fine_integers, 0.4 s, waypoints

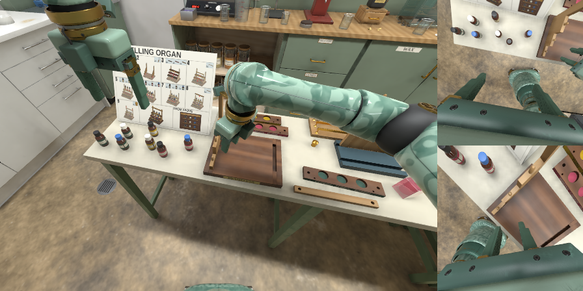R 504 -33 133, 10 11 -99, 74 -67 0, 36. L 478 204 309, 0 0 -100, -26 -97 0, 99. Base. Head 0 50. Camera 172 0 520, 64 0 -77, 0 -100 0
50407,-3296,13251,-28083,-12546,-2177,3560,47774,20388,30934,31137,-4038,-59,9900,0,0,0,3,8707

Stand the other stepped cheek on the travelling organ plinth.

47832,-5705,13483,-24151,-18629,-1855,3560,47771,20362,30941,31145,-4039,-56,9900,-1,0,0,0,8713
